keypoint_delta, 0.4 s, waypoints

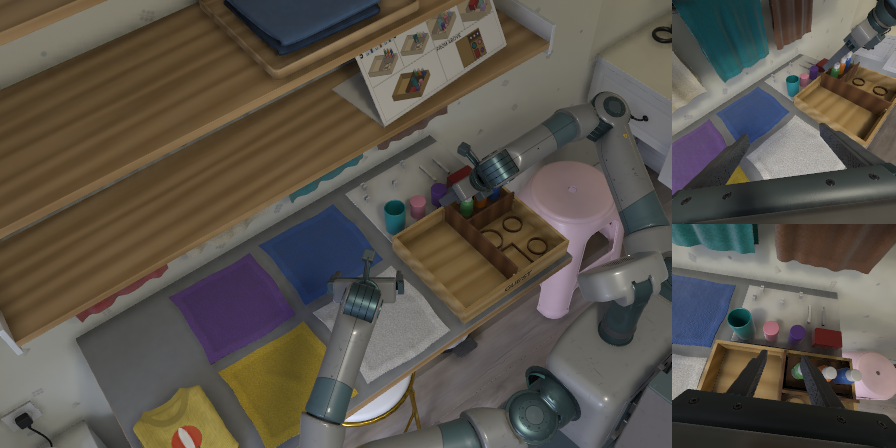R 191 1442 1241, -31 84 44, 82 0 57, 61. L -40 1359 937, 4 70 72, 100 0 -6, 128. Base. Camera 1588, -7 78 63, 100 8 0

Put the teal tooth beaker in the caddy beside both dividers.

R416505512503513472522514486 L500500500500500500500500500 B500500500
